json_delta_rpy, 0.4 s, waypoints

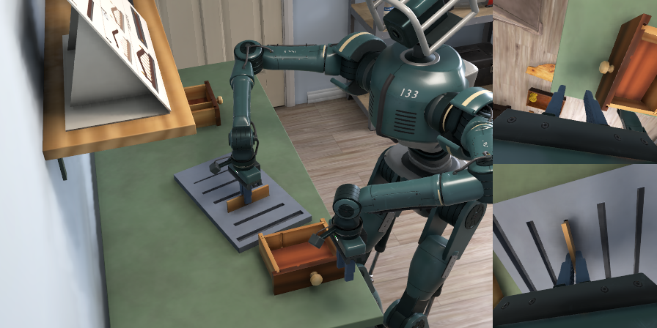R 462 -213 42, 0 0 -100, -5 -100 0, 5. L 475 240 119, 0 -1 -100, -30 -95 1, 36. Base. Camera 1258 1126 1281, -42 -70 -58, -83 55 -6

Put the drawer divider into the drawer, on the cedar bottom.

{"right": {"position": {"x": 1.1, "y": 5.2, "z": 69.5}, "rotation": {"roll": 0.1, "pitch": -0.2, "yaw": -1.8}, "grip": 0.00}, "left": {"position": {"x": -0.1, "y": 0.0, "z": 0.1}}, "base": {"forward": -0.2, "left": -0.1, "turn_left": 0.0}}
